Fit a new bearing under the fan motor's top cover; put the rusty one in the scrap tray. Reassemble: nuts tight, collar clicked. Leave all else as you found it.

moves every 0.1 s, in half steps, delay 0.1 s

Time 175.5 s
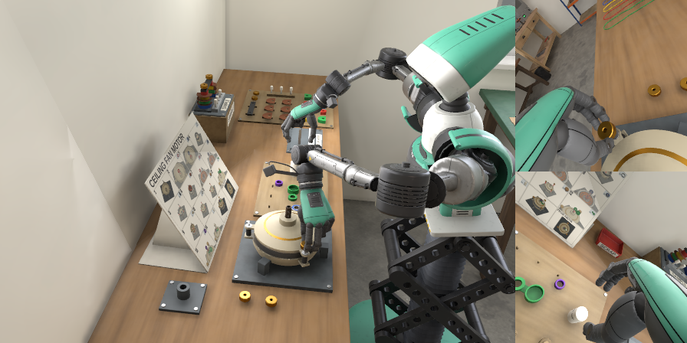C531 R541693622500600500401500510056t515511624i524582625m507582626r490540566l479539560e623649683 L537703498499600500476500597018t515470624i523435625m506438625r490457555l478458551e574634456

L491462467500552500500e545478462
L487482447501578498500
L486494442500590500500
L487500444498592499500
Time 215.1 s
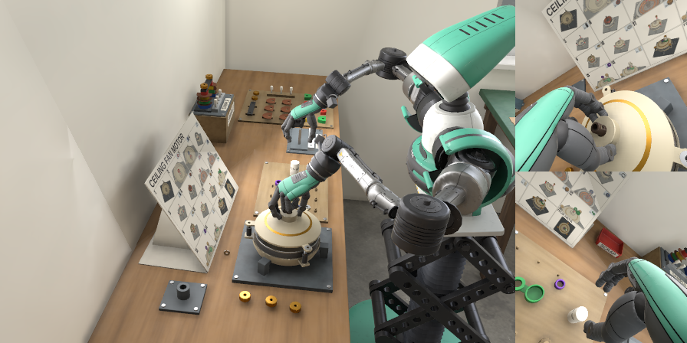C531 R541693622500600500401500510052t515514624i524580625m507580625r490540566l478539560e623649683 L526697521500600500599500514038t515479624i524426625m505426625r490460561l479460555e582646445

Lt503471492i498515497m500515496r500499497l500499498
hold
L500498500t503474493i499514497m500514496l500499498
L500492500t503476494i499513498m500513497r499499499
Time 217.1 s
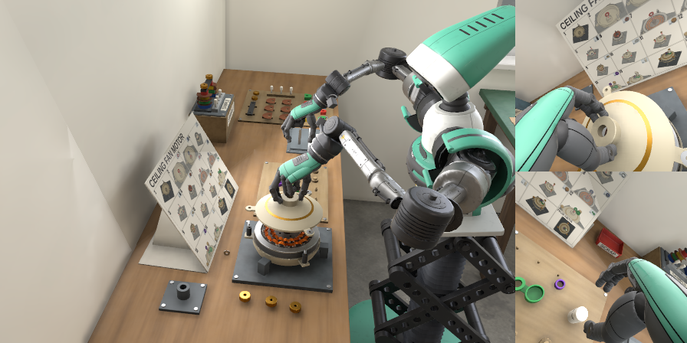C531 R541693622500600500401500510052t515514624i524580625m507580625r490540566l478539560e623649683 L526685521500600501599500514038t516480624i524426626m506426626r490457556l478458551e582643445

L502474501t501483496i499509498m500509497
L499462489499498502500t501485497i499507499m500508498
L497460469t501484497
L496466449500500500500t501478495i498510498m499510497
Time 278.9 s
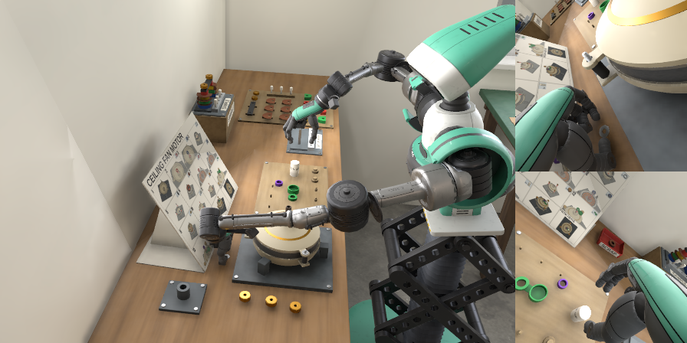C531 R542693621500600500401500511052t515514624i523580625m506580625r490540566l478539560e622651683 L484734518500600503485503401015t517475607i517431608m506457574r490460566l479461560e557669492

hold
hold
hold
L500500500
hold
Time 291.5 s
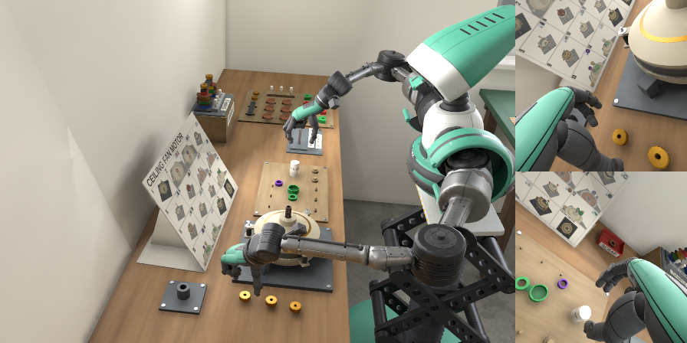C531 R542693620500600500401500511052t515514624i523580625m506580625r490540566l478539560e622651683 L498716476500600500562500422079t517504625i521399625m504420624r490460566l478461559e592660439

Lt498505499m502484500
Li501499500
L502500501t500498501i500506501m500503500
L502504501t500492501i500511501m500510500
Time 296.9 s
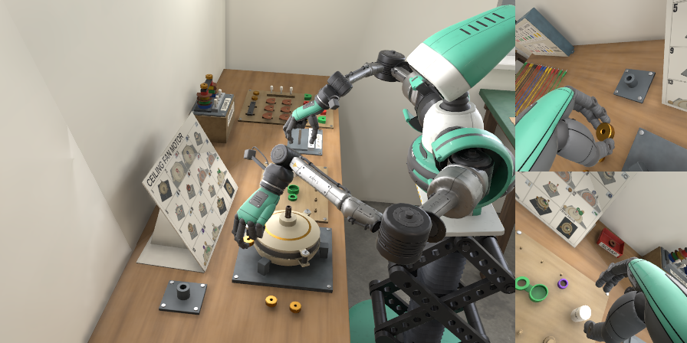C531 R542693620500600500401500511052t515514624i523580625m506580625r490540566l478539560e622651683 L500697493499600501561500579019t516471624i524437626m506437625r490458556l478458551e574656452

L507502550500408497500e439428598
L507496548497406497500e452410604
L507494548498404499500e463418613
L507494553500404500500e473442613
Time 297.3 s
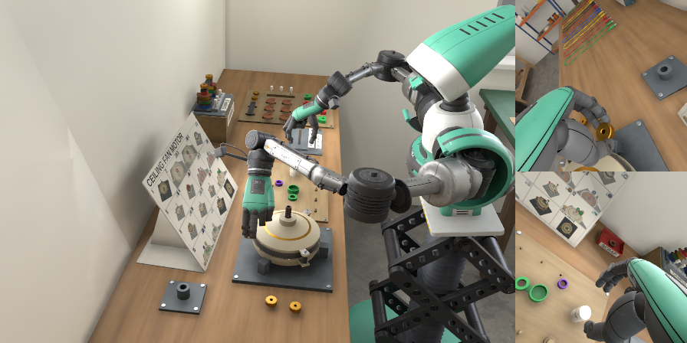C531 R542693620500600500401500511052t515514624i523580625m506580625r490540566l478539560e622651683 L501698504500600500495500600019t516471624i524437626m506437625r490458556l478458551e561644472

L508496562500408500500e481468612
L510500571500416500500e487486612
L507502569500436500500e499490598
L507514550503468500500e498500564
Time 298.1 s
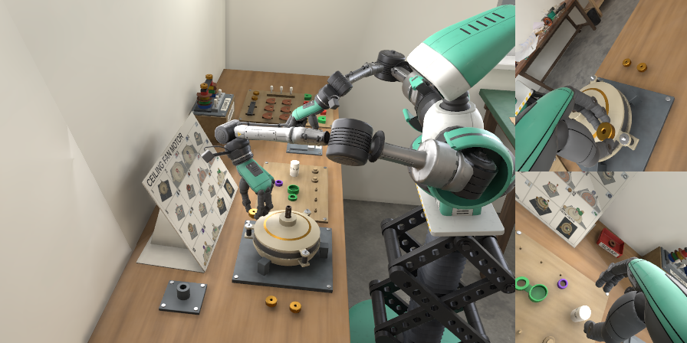C531 R542693620500600500401500511052t515514624i523580625m506580625r490540566l478539560e622651683 L503699525500600500423500564019t515471624i524436626m506438625r490457556l478458551e556635506

hold
L489504501
L482510500
L484516500
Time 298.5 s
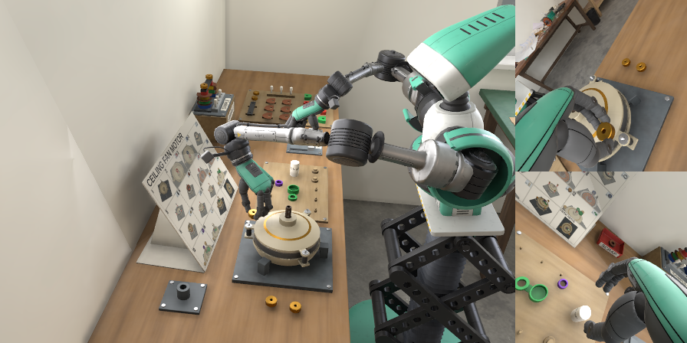C531 R542693620500600500401500511052t515514624i523580625m506580625r490540566l478539560e622651683 L502700525500600500424500564019t515471624i524436626m506438625r489457555l478458551e556637507

L493518499
L498518499
L500512500
L500506500
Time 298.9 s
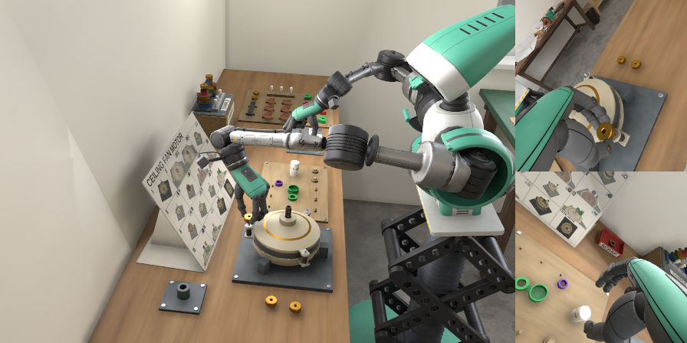C531 R542693620500600500401500511052t515514624i523580625m506580625r490540566l478539560e622651683 L500704525500600500424500564019t515471624i524436626m506438625r489457555l478458551e556641510

hold
hold
Lt501483495i498511496
L502498501500502500500
L502498501500512500500
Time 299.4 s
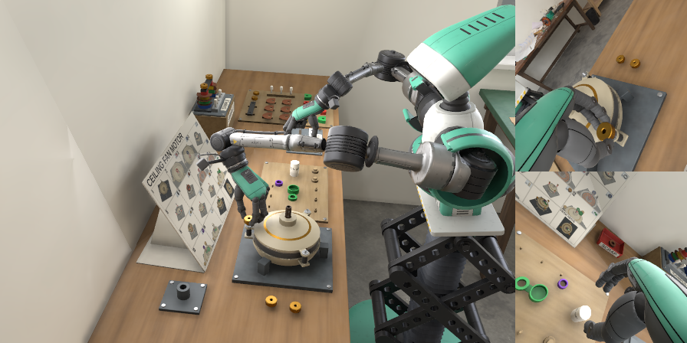C531 R542693620500600500401500511052t515514624i523580625m506580625r490540566l478539560e622651683 L500705524500600500424500565018t515471624i524436625m506438625r489457555l478458551e556642510

L502498501500524500500
L503498503500542500500
L503498503500562500500
L504500501500584500500e508458447
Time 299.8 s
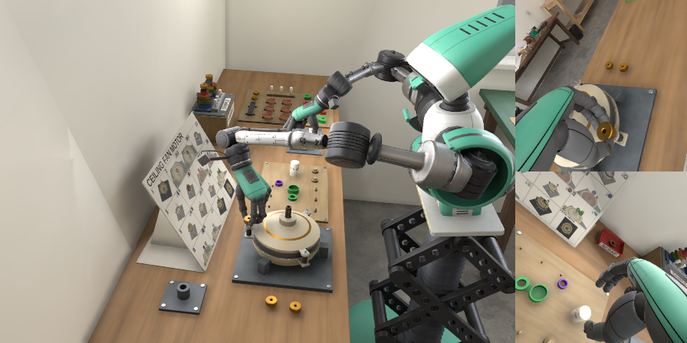C531 R542693620500600500401500511052t515514624i523580625m506580625r490540566l478539560e622651683 L500705525500600500441500581018t516471624i524436625m506438625r489457555l478458551e556638508

L504498501501602498500
L504498501501612498500
L504500501501614498500e521462419
L504498501500614500500e523480407
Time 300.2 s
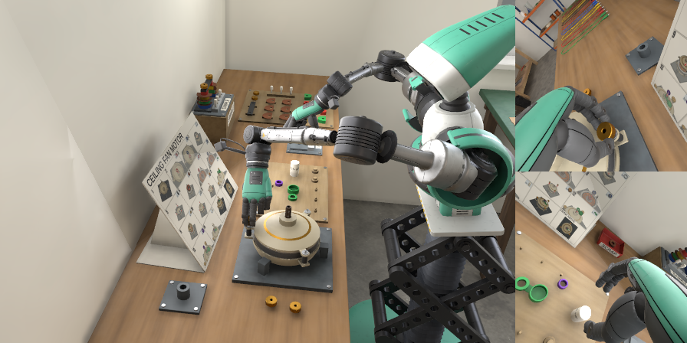C531 R542693620500600500401500511052t515514624i523580625m506580625r490540566l478539560e622651683 L500705524500600500513500599018t516471624i524436625m506438625r489457555l478458551e559628495

L504498501500614500500e526502394
L503498500501612498500
L503500500501612498500
L504500501500614500500e545530397
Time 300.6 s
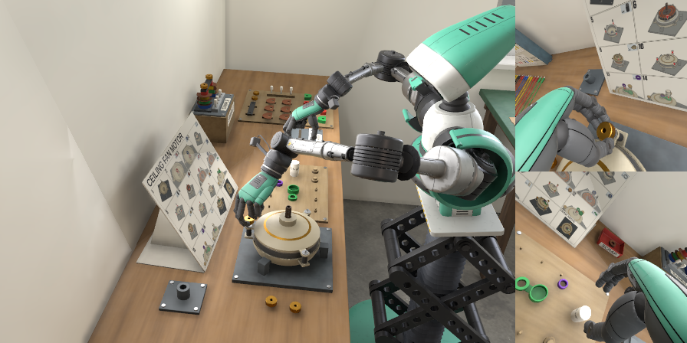C531 R542693620500600500401500511052t515514624i523580625m506580625r490540566l478539560e622651683 L500705524500600500582500558018t516470624i524435625m506438625r489457555l478458551e564627475

L504500501500614500500
L503500500501604498500t500485496i498513496
L504500501501596498500
L504502501501590498500e524514468
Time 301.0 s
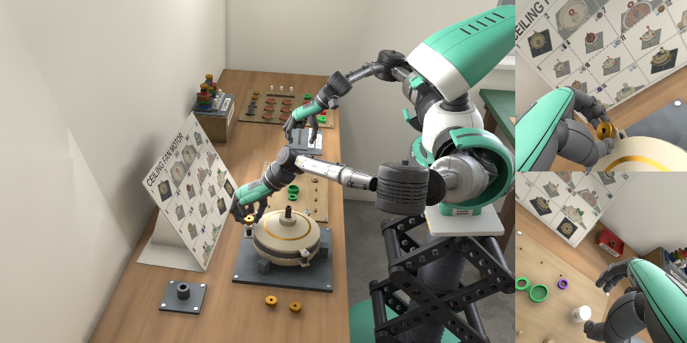C531 R542693620500600500401500511052t515514624i523580625m506580625r490540566l478539560e622651683 L500705524500600500598500482019t515470624i524435625m506437625r489457555l478458551e574633456

L504502501501582498500
L504500501501576498500e501538490
L502500501501578498500t503484495e494560492
L502500501501582498500e483566504
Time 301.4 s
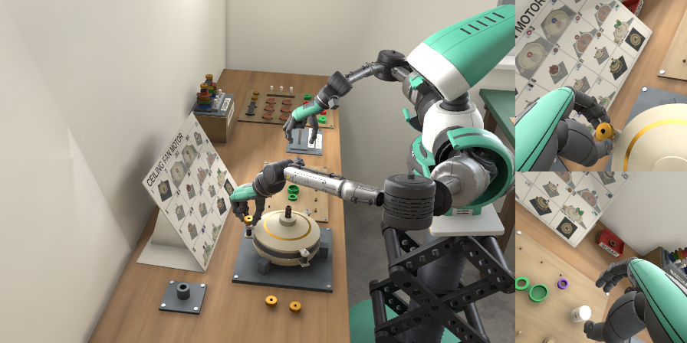C531 R542694620500600500401500511052t515514624i523580625m506580625r490540566l478539560e622651683 L500705524500600499571499430019t513471624i524437625m506437625r489457555l478458551e577638451

L502500501501584498500
L503500503501594498500
L502500501501606498500t504482495i498511497
L500500503501612498500
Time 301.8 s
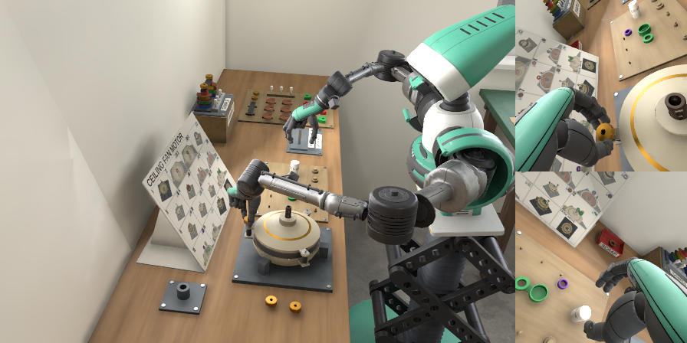C531 R542693620500600500401500511052t515514624i523580625m506580625r490540566l478539560e622651683 L500705524500600500512500401019t513472624i524437625m506438625r489457555l478458551e571649455

L500500503500612500500e440510609
L502500501500612500500
L502500501498610499500
L503496503497576500500
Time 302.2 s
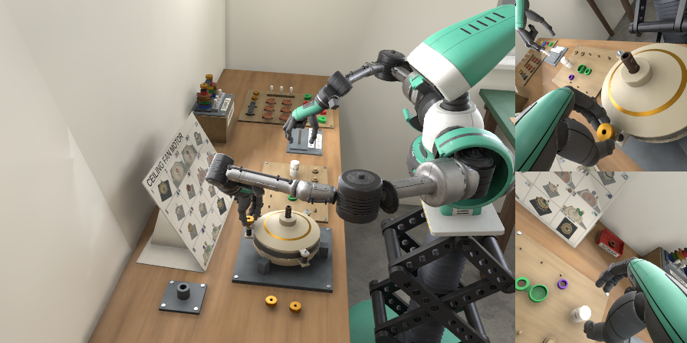C531 R542693620500600500401500511052t515514624i523580625m506580625r490540566l478539560e622650683 L500705524500600501435501424019t516472624i523437626m506439625r489457555l478458551e559652477

L503492503497532500500t501482494m501504498
hold
L501492498
Lt500480494i499510496
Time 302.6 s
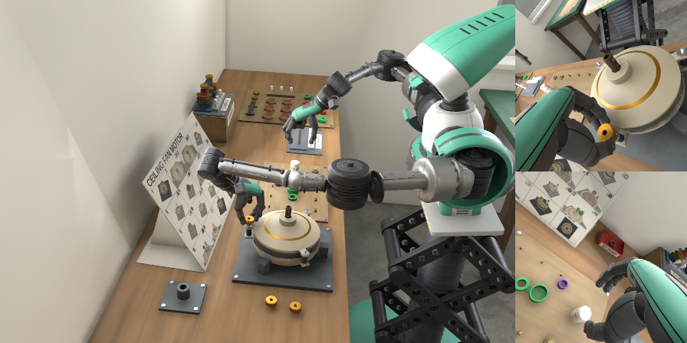C531 R542693620500600500401500511052t515514624i523580625m506580625r490540566l478539560e622651683 L500705524501600501419501442019t516473624i523438625m507439624r489457555l478458551e555653490

L502492501
Lt500483495i499508497m500503498
L502494501499492502500t500493498i499503499m500501499
L502496501499480502500t500501500i499500500m500499500
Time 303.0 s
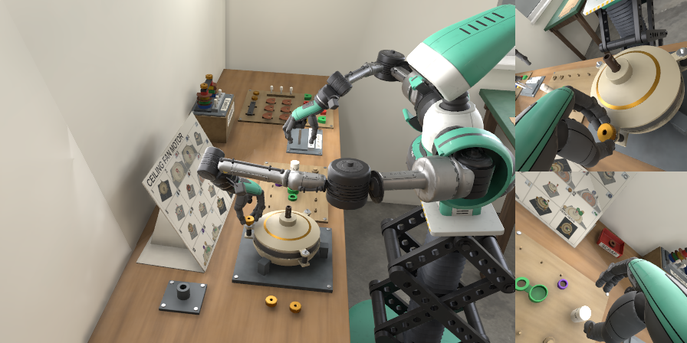C531 R542693620500600500401500511052t515514624i523580625m506580625r490540566l478539560e622651683 L500705525501600501419501441019t516473624i524438625m507439624r489457555l478458551e555653490

L502498501499466502500i499499500e509494452
L501500498499450502500t501501500i500497501m500498501
L501502496499426502500i500497500m500497500
L501502496499400502500t502502499i500494500m500494500e548492384
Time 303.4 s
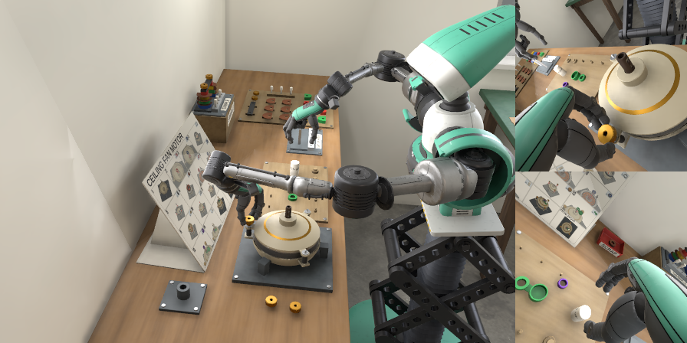C531 R542694621500600500401500511052t515514624i523580625m506580625r490540566l478539560e622651683 L500705525500600500440500420025t514477625i523436626m507437625r489457555l478458551e557652481

L504500495499386502500t501503499i500493499m500493500r500501502l500501501
L504498498500384503500t500502500i500495500m500494501r500502506l501502505
L503498500500394503500t499500500r500501504l501501504e557476423
L500498500502404501500r500501506l501501506e544464448
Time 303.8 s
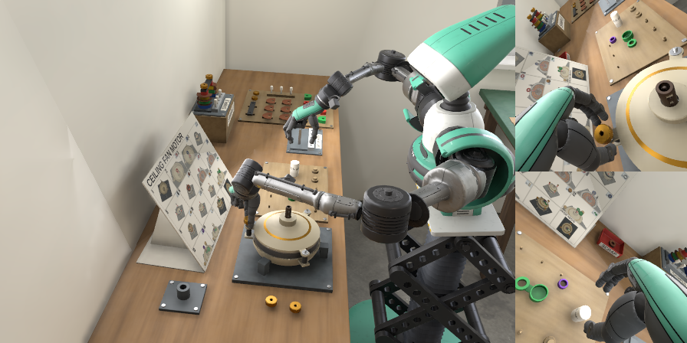C531 R542693620500600500401500511052t515514624i523580625m506580625r490540566l478539560e622651683 L501705524501600499516499401034t516479624i523429625m507430625r490459559l478460554e569650458

L500498500502410501500r500501505
L500500500500416503500i501500500r500501505l501501504
L500496500500420503500r500500502e514464493
L502500501502420501500r500500501e503480503
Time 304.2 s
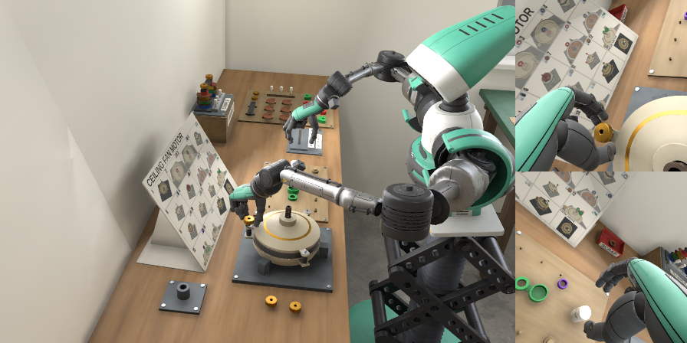C531 R542693620500600500401500511052t515514624i523580625m506580625r490540566l478539560e622651683 L500705524500600499572499431034t515478624i524429625m507429625r490460565l479461559e576643450

Re500500500 L500498503502414501500
L499500502500408503500
L497502500499400502500
L496496502499392502500e452480567
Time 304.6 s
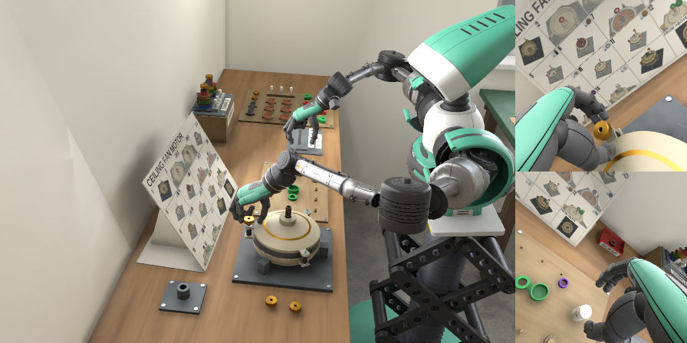C531 R542694620500600500401500511052t515514624i523580625m506580625r490540566l478539560e622651683 L501705525500600500599500489034t515478624i524429625m507429625r490460566l479461559e575640452

L499498502500386500500
L500496500499384502500e446494593
L500500500498386499500
L499500502498386499500e457510597
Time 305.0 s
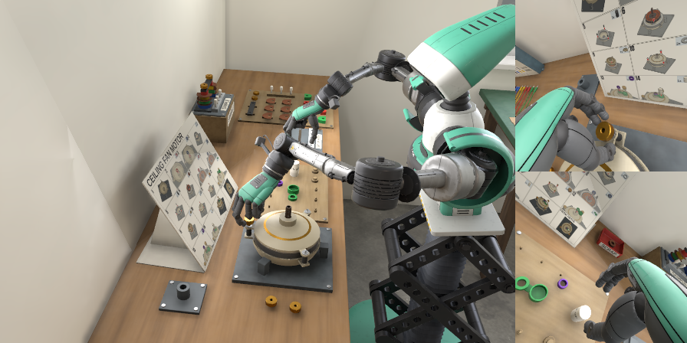C531 R542693620500600500401500511052t515514624i523580625m506580625r490540566l478539560e622651683 L500705525499600501575500566034t515478624i524429625m507429625r490460566l479461559e564638468

L502502501498384499500e465514598
L503502500498386499500e475500599
L503500500500386497500e485490599
L502498501500386500500e491500592
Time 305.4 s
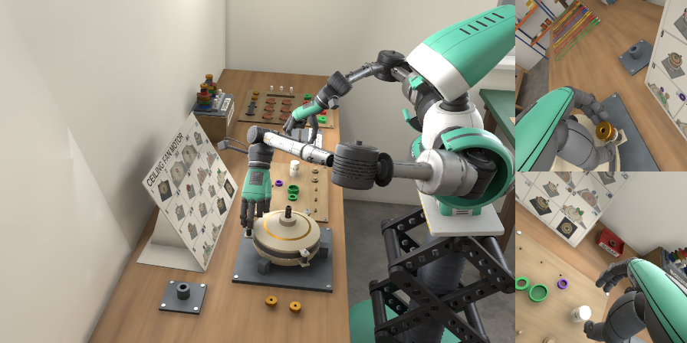C531 R542693620500600500401500511052t515514624i523580625m506580625r490540566l478539560e622651683 L500705525500600500500500600034t515478624i524429625m507429625r490460566l479461559e557639488

L500498503500386500500
L502502501500390500500e496534573
L501500498500426500500
L498494499500470500500
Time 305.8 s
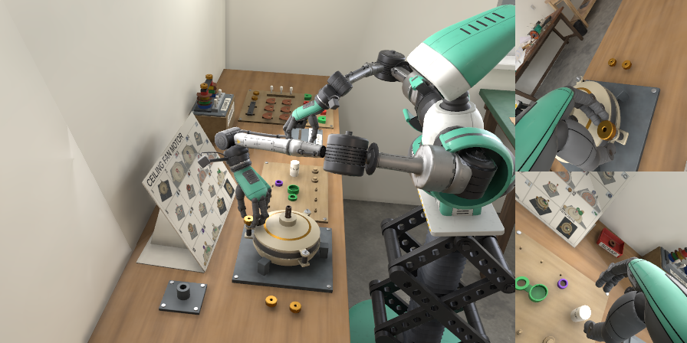C531 R542693620500600500401500511052t515514624i523580625m506580625r490540566l478539560e622651683 L500705525500600500428500569034t515478624i524429625m507429625r490460566l479461559e555643506

L501500498500494500500
hold
hold
L498498499500502500500t500499500i500502500m500502500
L500498497t500496500i500505500m500505500
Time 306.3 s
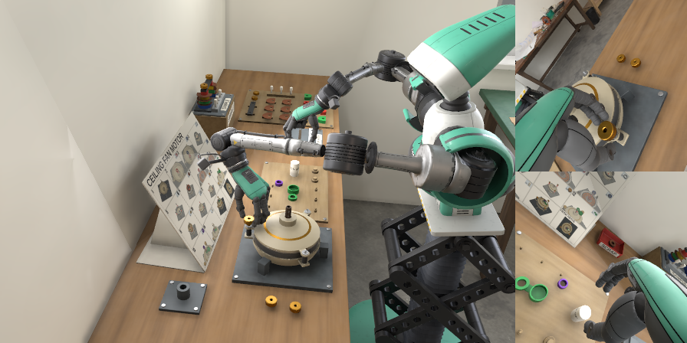C531 R542693620500600500401500511052t515514624i523580625m506580625r490540566l478539560e622651683 L500705525500600500423500564034t515478624i524429625m507429625r490460566l479461559e555644508

L501498498500504500500m500505500
L501500498i500505500m500506500
L501500498500506500500t500497501i500505500m500506500
L500500497500514500500i500505500m500506500
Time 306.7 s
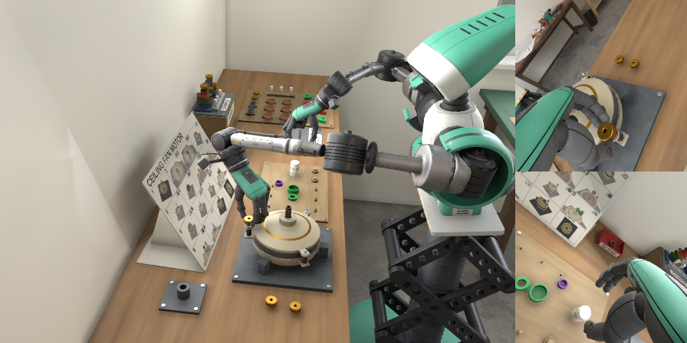C531 R542693620500600500401500511052t515514624i523580625m506580625r490540566l478539560e622651683 L500705525500600500425500566025t515474624i524434625m507435626r490460566l479461559e555644508

L500498500500550500500t500501500i500501500m500506500e505466475
L500498500500588500500t501494498i499503499m499503498
L501500498501606498500t501487496i498507497m499506496r500500497l500499498e514436446
L500500497501610498500t502482495i498510497m499508496l501500497
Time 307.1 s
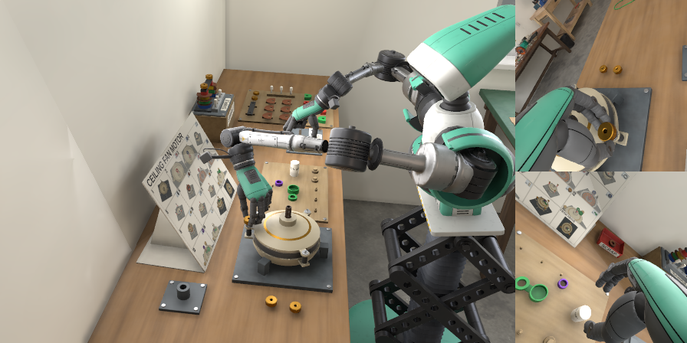C531 R542693620500600500401500511052t515514624i523580625m506580625r490540566l478539560e622651683 L500705524500600500453500588021t515473624i524436626m507439626r490460566l479461559e556637502

L500498497500610500500t501483495r500500497l501500497
L501498498500610500500i499510497r500500497l501499497
L501498498498608499500l501500498e525482414
L502500501500608497500r500500497l500500498e528504401
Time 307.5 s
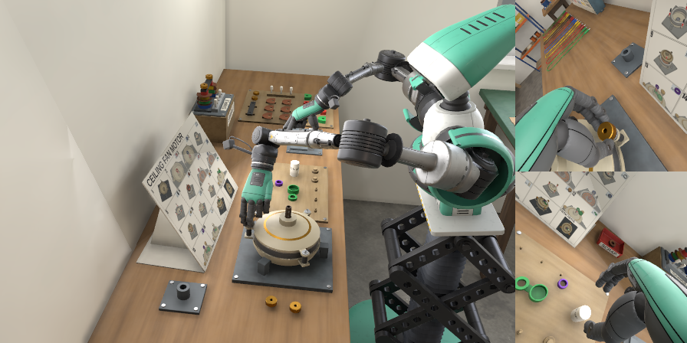C531 R542693620500600500401500511052t515514624i523580625m506580625r490540566l478539560e622651683 L500705524500600500533500594018t515471624i524436625m506440625r490460562l479461556e560627488

L500500500501608498500r500499497l500500498
L503498500501610498500
L503500503500610500500r500499498l500499498e544528407
L502500501501608498500
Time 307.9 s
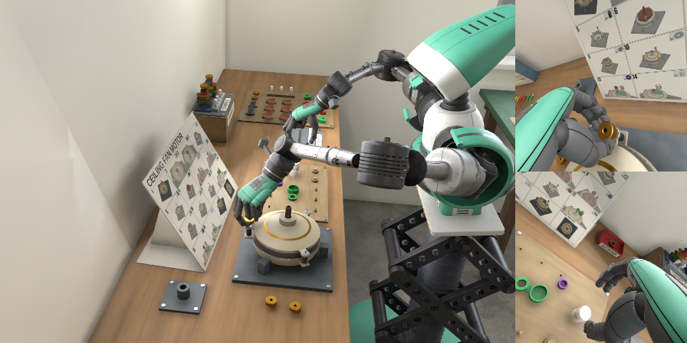C531 R542693620500600500401500511052t515514624i523580625m506580625r490540566l478539560e622650683 L500705524501600500591500541018t515471624i524436625m506440625r490459558l479460553e568628467

L503500500501600498500
L504500501501592498500t501485496i498512497m500509496r500499499l500499499
L504502501500584497500
L504500501501580498500
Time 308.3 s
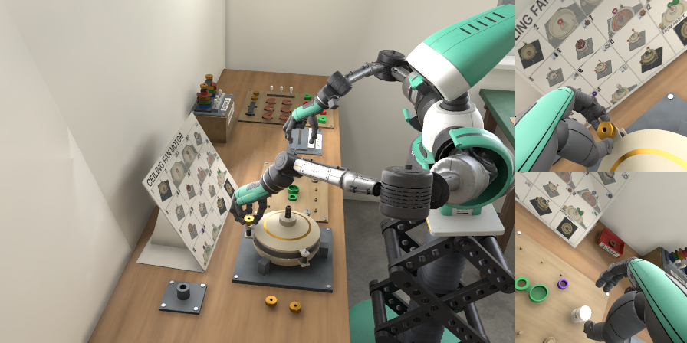C531 R542693620500600500401500511052t515514624i523580625m506580625r490540566l478539560e622651683 L500705524500600499595500467018t515470624i524435626m506439625r490459557l478459552e576634453

L503500503503576497500i498512496r500499499l500499499e499538492
L503500503501578496500e487562500
L503500503501584496500e481570510
L504502501501590496500
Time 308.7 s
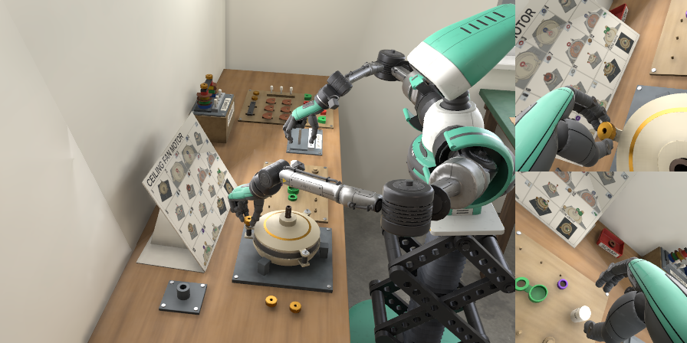C531 R542693620500600500401500511052t515514624i523580625m506580625r490540566l478539560e622650683 L499705524499600499561500421018t514471624i524436625m506439625r490457556l478458551e576643451

L504500501501598496500
L504500501501606496500
L504500501501610496500
L504500501501610496500e442508613
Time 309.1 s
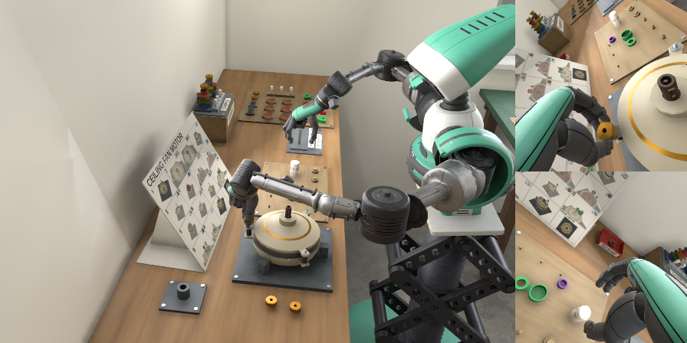C531 R542693621500600500401500511052t515514624i523580625m506580625r490540566l478539560e622651683 L499705524499600499494499400018t514471624i524436625m506439625r490457556l478458551e567652461

L504500501500610497500
L503498500498600499500e462492630
L504498498498560499500
Lt503483495m500507497
